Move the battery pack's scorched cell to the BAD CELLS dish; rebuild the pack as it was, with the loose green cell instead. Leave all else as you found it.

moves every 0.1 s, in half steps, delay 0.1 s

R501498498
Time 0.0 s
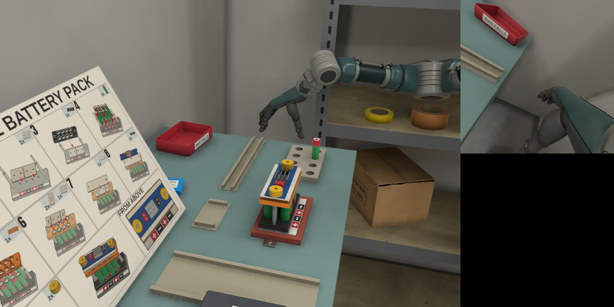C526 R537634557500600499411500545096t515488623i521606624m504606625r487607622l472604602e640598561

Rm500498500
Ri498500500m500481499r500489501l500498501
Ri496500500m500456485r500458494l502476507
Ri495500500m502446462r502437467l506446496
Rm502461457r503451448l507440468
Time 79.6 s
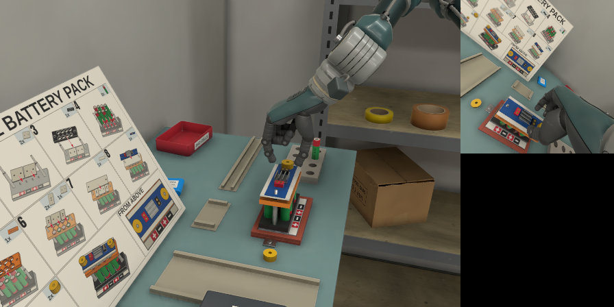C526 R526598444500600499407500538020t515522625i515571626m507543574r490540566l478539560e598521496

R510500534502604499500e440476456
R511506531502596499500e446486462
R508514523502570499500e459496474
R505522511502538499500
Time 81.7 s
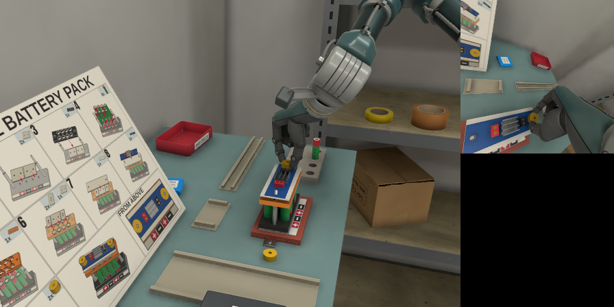C526 R528604454500600500434500575007t514531624i516562626m507544571r490540563l479540556e592526496

R502502496500400500500t503517495m500500497r500500497l500500498
R502502496500400500500m500500497r500500497l500500498e601576551
R502502496500400500500
R503504498497406499500t503517494m500500497r500501497l500501498
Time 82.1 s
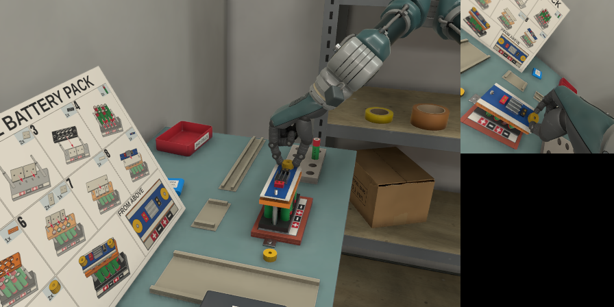C526 R528604454501600501401501515007t514531624i515562626m507544567r490540559l479540554e611539507

R502504496497412499500
R502502496498424501500m500500497l500501498
R501502497498438501500
R501502497498460501500m500501498r500501499l500501499e508504502
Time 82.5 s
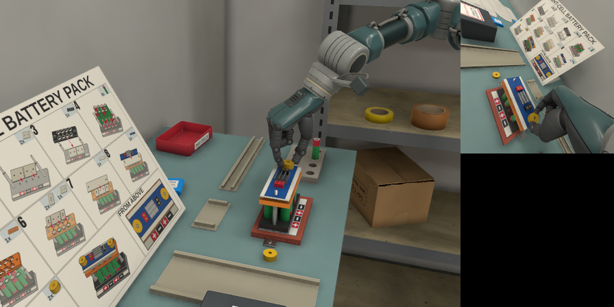C526 R528604454500600501406500467007t514531624i515562626m507544564r490541557l478541552e617543508

R501502497499480498500
hold
Rr500502499
hold
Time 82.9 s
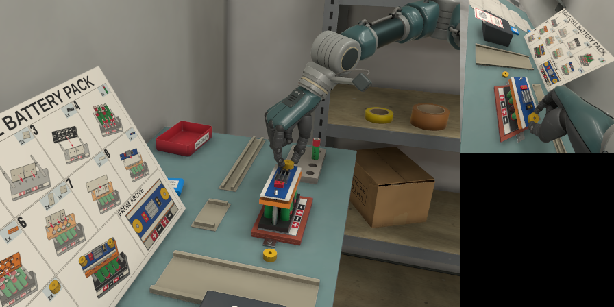C526 R528604454500600500411500454008t515530624i515561626m507545563r490543556l478542551e618543508

hold
R502502496499478498500
R502502496499454498500t503517495i503483494
R503504498499432498500e481532503
R502502496499418498500t503516496i503484495e467548505
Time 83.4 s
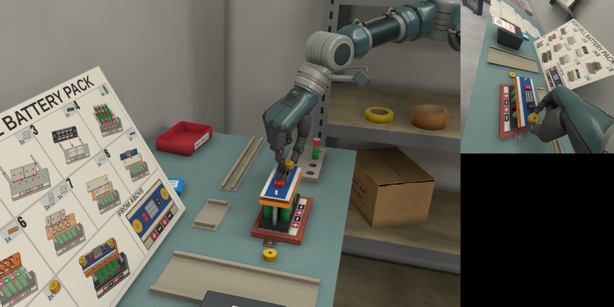C526 R528604454500600500422500437008t515530624i515561626m507545563r490543556l478542551e617544509

R503502498499406498500t502515496e448552501
R503502498499394498500
R502502496499384498500
R502502496499380498500e399504474
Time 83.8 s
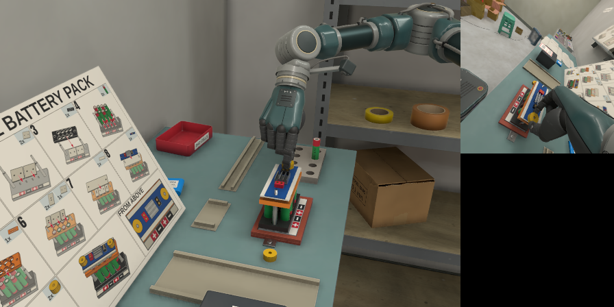C526 R528604454499600500488500401008t515530624i516562626m507545563r490543556l478542551e603553508

R502502496501380497500
R501502497501382497500e399496459
R501502497501382497500e405488455
R502502499501382497500
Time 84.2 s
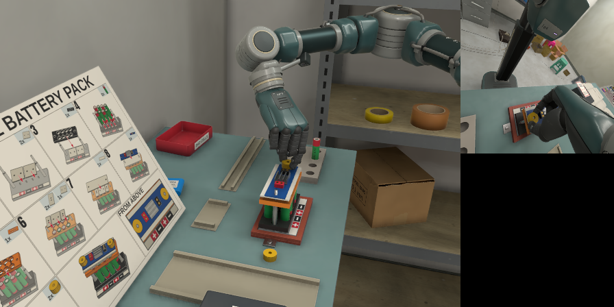C526 R528604454499600500565500424008t516530624i516562626m507545563r490543556l478542551e584552500

R501502497501382497500e425484452
R501502497501382497500e437454448
R501500497502380499500e448420443
R501500497502380499500e462428451
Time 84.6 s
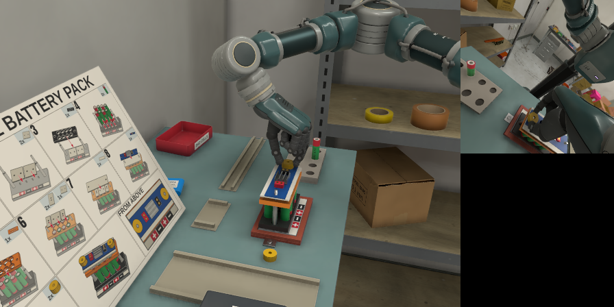C526 R528604454499600499599500485008t516530624i516562626m507545563r490543556l478542551e573547493

R501500497502392499500
R501500497502414499500e488480482
R501500497502442499500e496476486
R499500496502472499500
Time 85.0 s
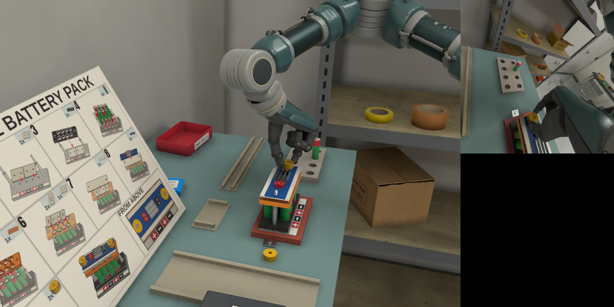C526 R528604454500600499586501551008t516530624i516562626m507545563r490543556l478542551e569537487

hold
hold
hold
hold
R501500497501504502500t501508498i501491497
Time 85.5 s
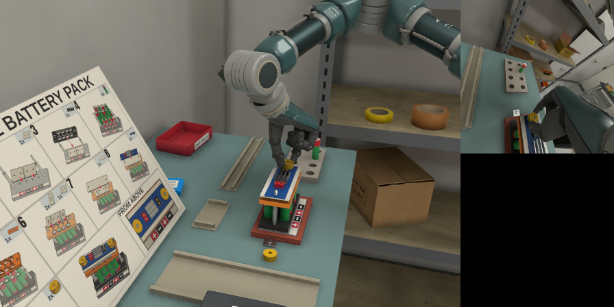C526 R528604454500600500582500557008t516531624i516562626m507545563r490543556l478542551e568535485

R501500497501506502500t500501500i500499500
Rt500499500i500501500
R501496497500506500500t500498500i500501500
R501490497500524500500t500498500i500501500
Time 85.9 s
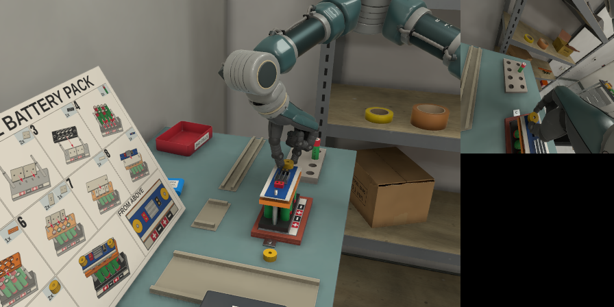C526 R528604454500600500584500555010t516530625i516565627m507545563r490543556l478542551e568535485

R502484496500548500500t500497500i500502500
R503488498500580500500t500493500i500508499m500499504r500499502l500499501e508504509
R503494498500604500500m500498507r500498506l501498505e517508518
R502498499500616500500i499504499m500498507r500499504l500499503
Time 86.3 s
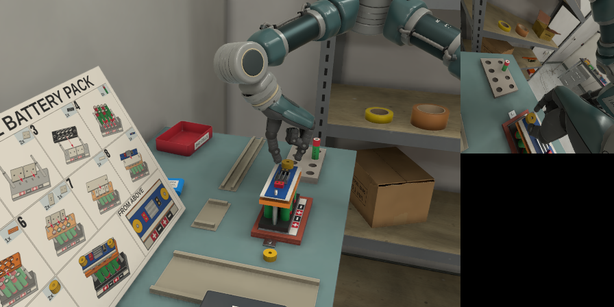C526 R528602453500600500599500517018t516524625i516570626m507544565r490542557l478541552e569535486

R502500499500618500500m499500506r500497504l501499505e541512537
R502500499500618500500m499501505r500498504l501499504
R502498496501620502500
R502500496501620502500l500500502
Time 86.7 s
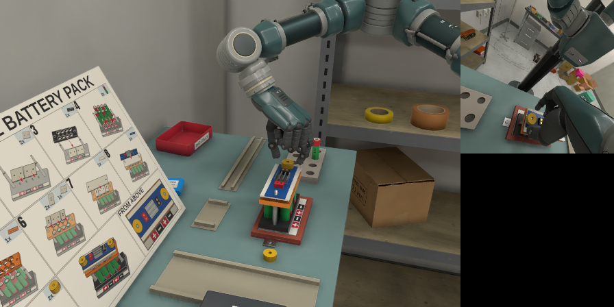C526 R528602454500600500572500431021t516522625i515572625m506543573r490539564l479539558e581538496

R503500498501618502500i500499500r500500502l500500501
R502500496501618502500
R502500496501618502500r500501501
R502500496499618503500
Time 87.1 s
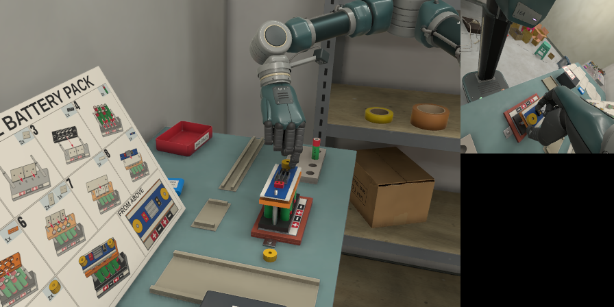C526 R528602454501600501508501400021t516522625i515572625m506544574r490539565l479539559e595540503

R501498497499614503500
R502498496499602503500
R501498494501590502500
R501500494501584502500e538476496
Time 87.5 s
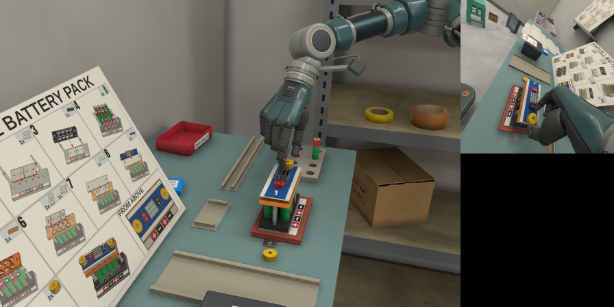C526 R528602454500600500437500422021t516522625i515572625m506544574r490540566l479539559e613541508

R499498496501580502500e526478495
R502498496501576502500e514498500
R501500497500576500500e502518506
R500500500500580500500e483522504
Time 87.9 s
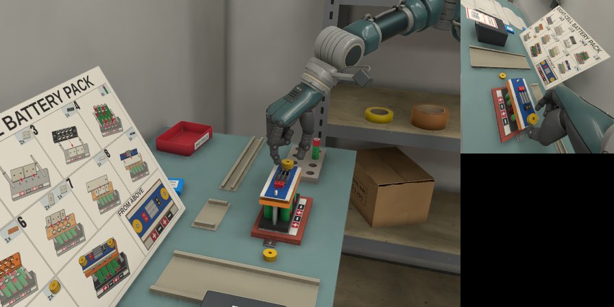C526 R528602453500600500406500466021t516522625i515572625m506544574r490540566l479539559e618538507

R499498498501588502500
R499496498501594502500
R499496496501602502500
R499498496500610500500
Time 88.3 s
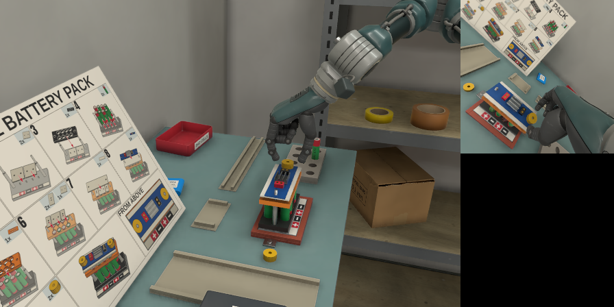C526 R528602454500600499404500526021t516522625i515572625m506544574r490540566l479539559e612538507

R499498496502616499500e381454447
R499498498502614499500
R502498499503596501500
R503500498502570499500e440486463
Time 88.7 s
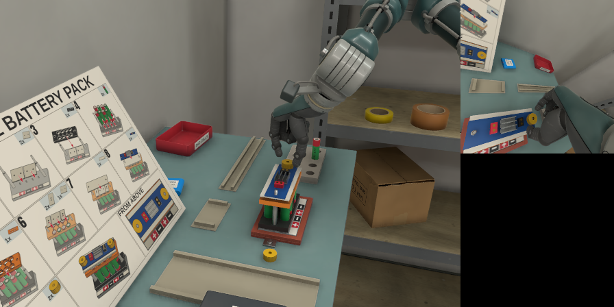C526 R528602453499600499456500590021t516522625i515572625m506544574r490540566l479539559e586530495

R503500498502538499500
hold
hold
hold
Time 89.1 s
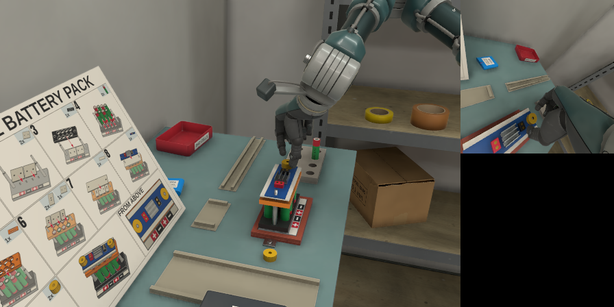C526 R528602454500600500471500596021t516522625i515572625m506544574r490540566l479539559e582528493

hold
R501500497t500501500
R502508499t500505500i500495500
R503514501
R502512499t500505500i500495500
R501506497t499505500i500495500
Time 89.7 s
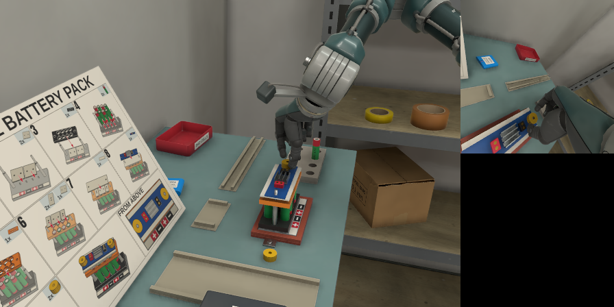C526 R528604454500600500471500596016t516525625i515568626m506544574r490540566l479539559e581529493

Rt499504500i500495500
R501500497500496500500t499504500i500495500
R502498499500478500500t500501500i500498500
R502498499500452500500t501506498i501494498
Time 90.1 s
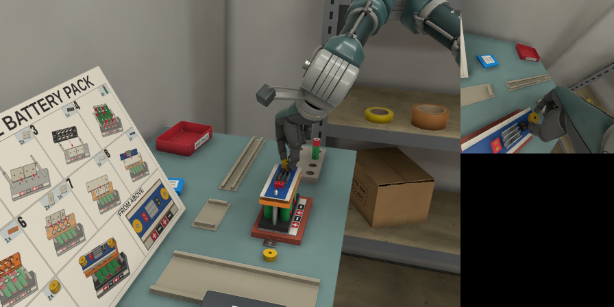C526 R528604454500600500469500595010t515529625i515564626m506544574r490540566l479539559e582530494

R503500498499420498500t501511496i501489496m500500497r500500497l500500498e575514544
R503500498499396498500t501515495i502486495l501500497
R503500498500384500500t500514496m500500497r500500497
R503500498500384500500m500500497r500500497l501501498e620548547
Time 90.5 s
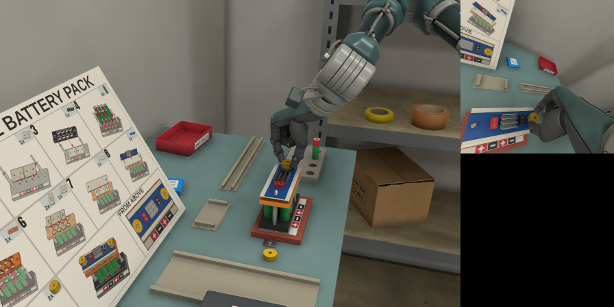C526 R528605454501600499428501570007t516531624i515562625m506544572r491540563l479539558e594533500

R501500497500394500500m500500497l500500498
R501500497498404501500m500500497r499500497l500500498
R501500497498410501500
R503500498497414499500m500500497r500501497l500501498
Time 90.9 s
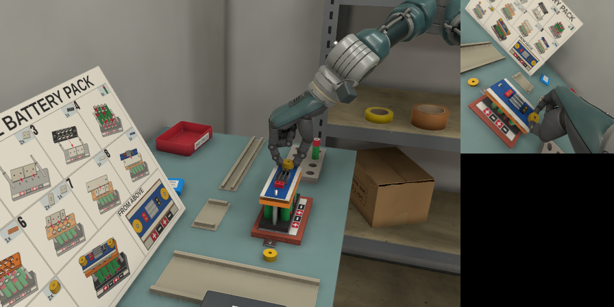C526 R528604454501600500400501502007t516531624i516562625m506544568r490540560l479540555e614541508

R501500497499418498500
R501500497498420501500m500500497r500501498l500501498e502534506
R501500497498416501500e486550507
R502502499499412498500m500501498r499501499l500501498e470554505
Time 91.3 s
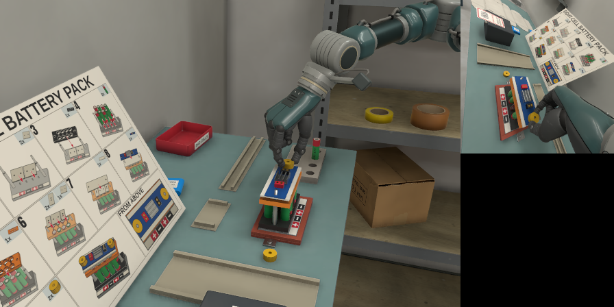C526 R528604454500600501415501447007t516531624i516562625m506544565r490541557l479541553e618546509

R501502497499404498500e447548499
R501500497499392498500
R501500497499382498500i502486496m500500499r500501499
R501500497500378500500
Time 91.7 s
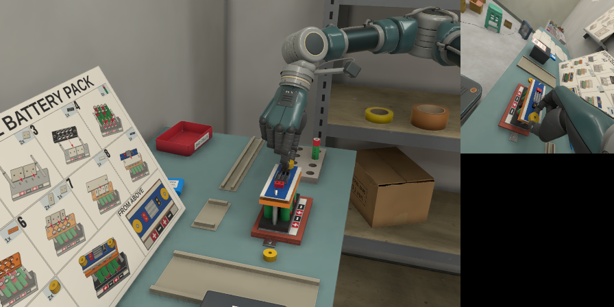C526 R528604454500600500465500406008t516531624i515563625m506545563r490542557l478542551e608555509

R501500497500378500500e397506468
R501500497501378497500e396488459
R501500497502378496500
R501500497503380498500e410486452
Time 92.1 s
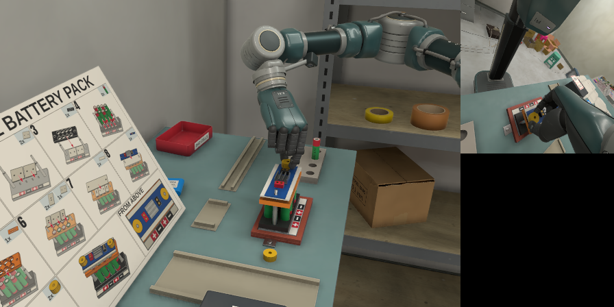C526 R528604454499600499556500417008t516531624i515562625m506545562r490543556l478542551e584555501

R499500496502380499500e426460450
R499498496502378499500e439428447
R501498497502378499500e448414443
R501498497504380499500t498513496e464428452
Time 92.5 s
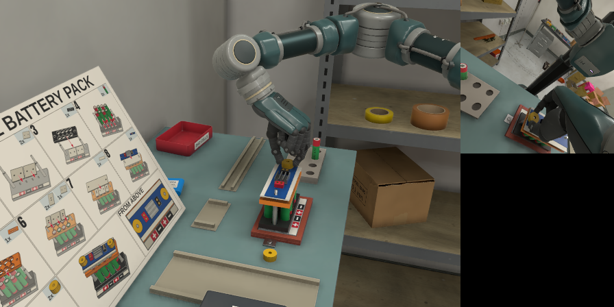C526 R528604454499600499597500475008t516531624i515562625m506545562r490543556l478542551e573548494

R501498497504392499500e478446464
R501498497502414499500e490456473
R502498499502444499500
R501498497503472501500
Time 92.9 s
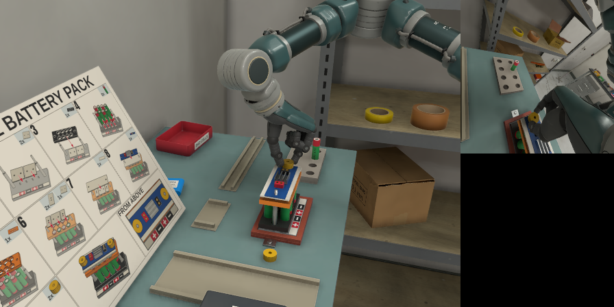C526 R528604454500600499588500547008t516531624i515563625m506545562r490543556l478542551e569536486

hold
hold
R502498496500504500500t500509498i502489497
R502498496500506500500t500503499i501496499
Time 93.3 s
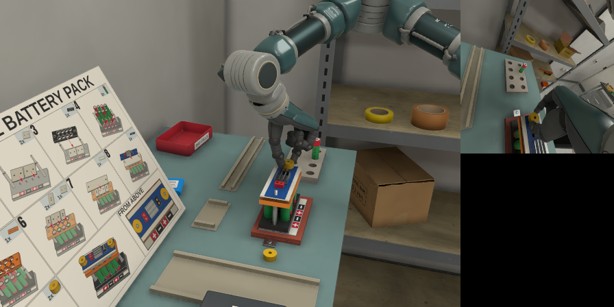C526 R528604454500600500582500557008t515531624i515563625m506545562r490543556l478542551e568535485

Rt500499500i500501500
R501494497501506502500t500499500
R502488499501524502500t500499500i499502500
R502484499500548500500t500498500i500502500e504496502
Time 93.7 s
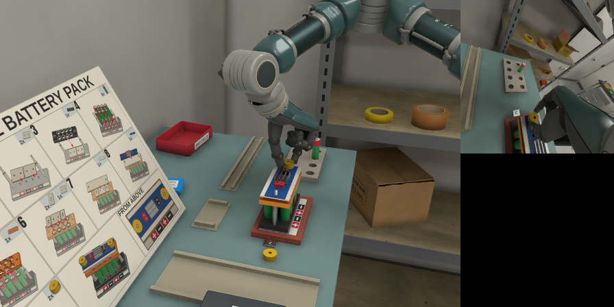C526 R528604454500600500585500553010t515530624i515565626m506545562r490543556l478542551e569535486

R502490499500580500500t500494500i500505500m500500502r500499501l500499501e507502507
R501496497500604500500t500494500i500506500r500497503e517508518
R502500499500616500500t500495500m500498507r500498506l500499504
R502498499500618500500m500498508e541512537
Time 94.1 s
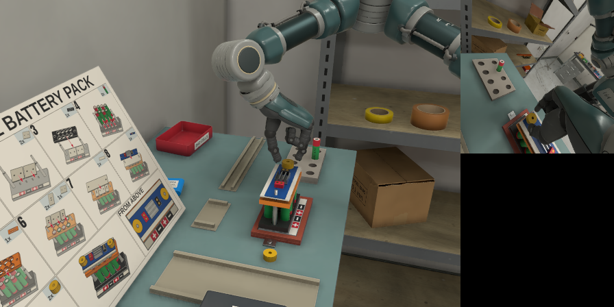C526 R528602454500600500600500507017t515525624i515569626m506545564r490541557l478541551e570535487

R503500498501618502500m500499507r500500503l501499506
R502500496501620502500m500500502r500500502
R502500496501620502500m500500502r500500502l501499504
R503498498500618500500r500500502
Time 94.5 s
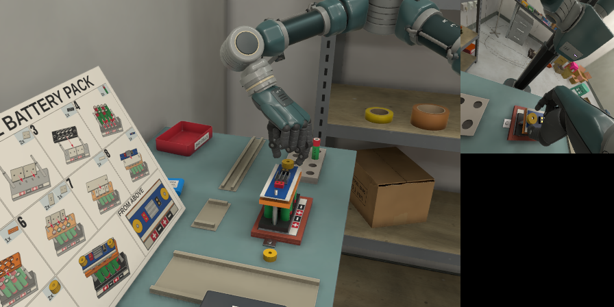C526 R528602454500600500572500431020t515523624i515572626m506543572r490540562l478540558e581537496

R503498498501618502500r500500502e602528550
R502500496499618503500m500501502r500500502
R502500496499616503500e601510529
R502500496501614502500m500501501
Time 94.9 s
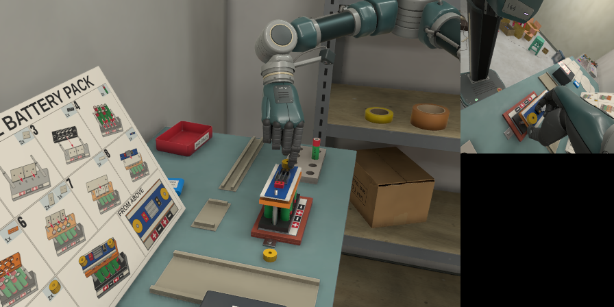C526 R528602454501600500497500400020t515522624i515572626m506543573r490540565l479539560e600542505

R501498494501602502500
R499498496501590502500e557482503
R499498496501584502500
R501498497501580502500
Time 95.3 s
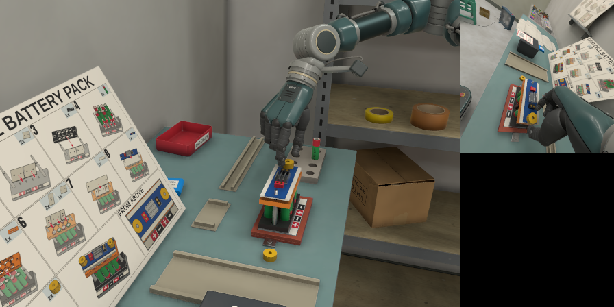C526 R528602454500600500427500432020t515522624i515572626m506544574r490540566l479539560e617538507

R502498496501574502500e514498500
R502500496500572500500e501518504
R501500497500578500500e488526508
R499498498501588502500e466522503
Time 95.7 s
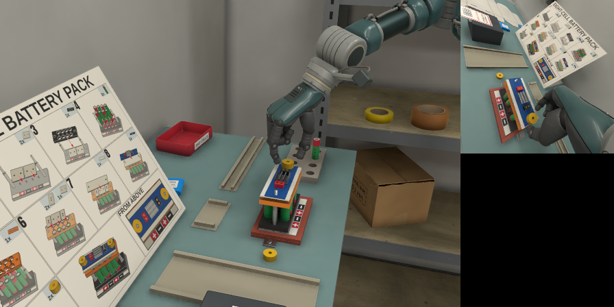C526 R528602454501600500403501477020t515522624i515572626m506544574r490540566l479539560e617539507

R499496498501594502500
R498498497501602502500
R498498497501610502500
R499498498501616502500e386452451
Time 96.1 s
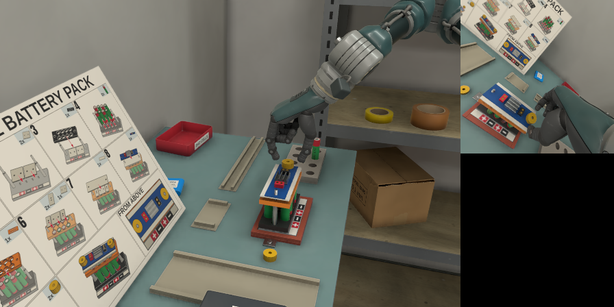C526 R528602454500600499406501534020t515522624i515572626m506544574r490540566l479539560e608538506

R501498497502616499500
R502498499502598499500
R503500498502572499500
R503498498502540499500
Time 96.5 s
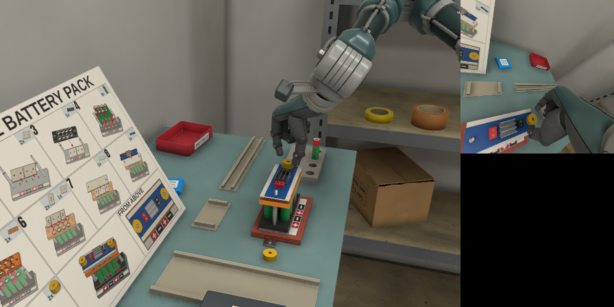C526 R528602454499600500455500589020t515522624i515572626m506544574r490540566l479539560e586531496

R503500498
hold
hold
hold
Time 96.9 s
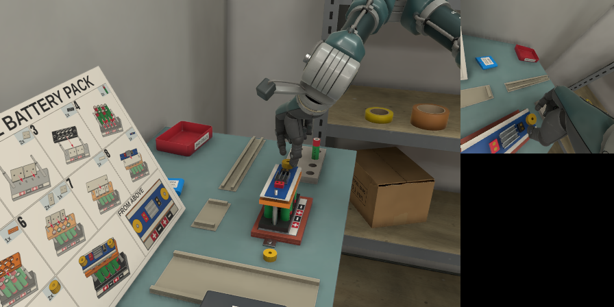C526 R528602454500600500471500596020t515522624i515572626m506544574r490540566l479539560e582530494

R502506496t501502500i500496499
R502514496t501504500i500494500
Rt500504500
R501506497t500504500i500495500
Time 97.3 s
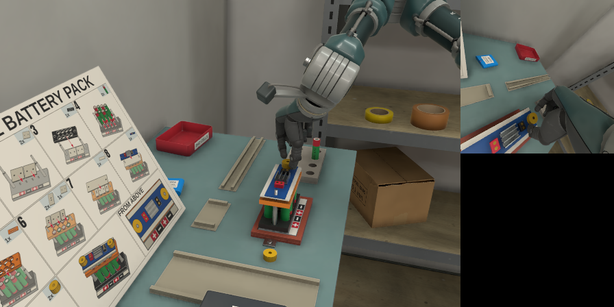C526 R528604454500600500471500596016t515525624i515568626m506544574r490540566l479539560e581531493

Rt500503500i500494500
R501500497500496500500t500504500i500494500e506496501
R501498497500476500500t500504500i500499500e521496510
R501498497500452500500t500502500i501495499
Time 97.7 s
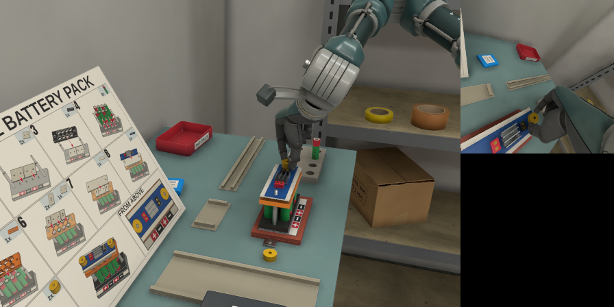C526 R528604454500600500465500594010t515528624i515564626m506544574r490540566l479539560e582531494

R503500498500420500500t501507498i502490497m500500498r500501498l500500498
R503500498499396498500t501512496i502485495m500500497r500500497e604530556
R503500498499386498500t500513496i502485495m500500497r500500497l501500497
R502500496500386500500m500500497r500500497e616546545
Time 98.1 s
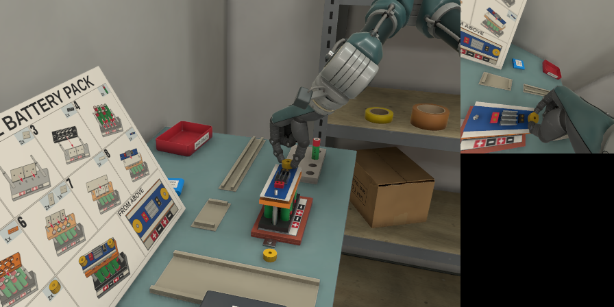C526 R528604454501600500416501554008t517530624i515562625m506544572r490540563l479539557e600536503

R503500498498394501500m500500497r500500497l501501497
R503500498498402501500m500500497r500500497
R503502498499410498500t499511497m500500497r500500497l500500498
R503502498499414498500m500500497r500501497l500500498e535516506
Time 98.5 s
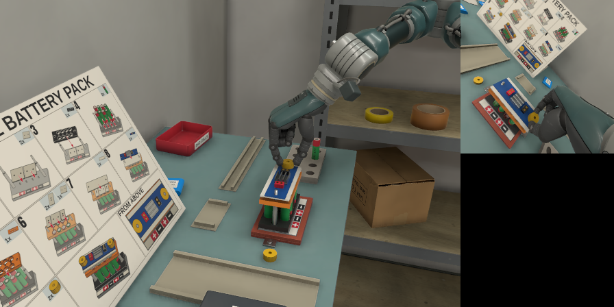C526 R528604454500600500400500495008t516531624i515562626m507544569r490540560l479540554e614542508

R502500499497418499500
R502500499498420501500m500500497r500501498l500501498e504532507
R502502499498416501500e486550507
R502502499499412498500e467552505
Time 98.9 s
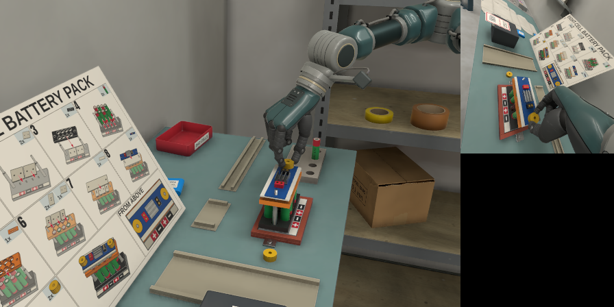C526 R528604454500600501424500436008t516530624i515562625m507544565r490541557l479540552e617549509

R502502499499404498500m500501498r499501499l500501499
R502502499499392498500
R501500497499382498500
R501500497498378497500
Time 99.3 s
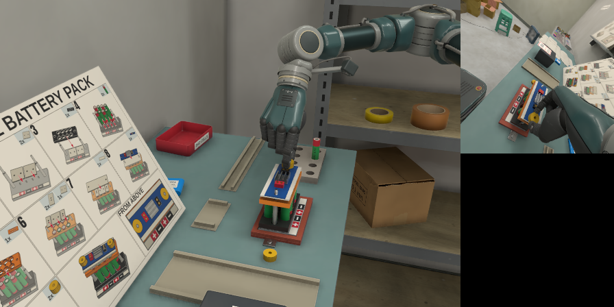C526 R528604454499600501475500403008t516530624i515562625m507545563r490542556l478541551e609553509

R501500497499378496500
R501500497501380497500e397498460
R501500497501380497500e402486454
R501498497501378497500
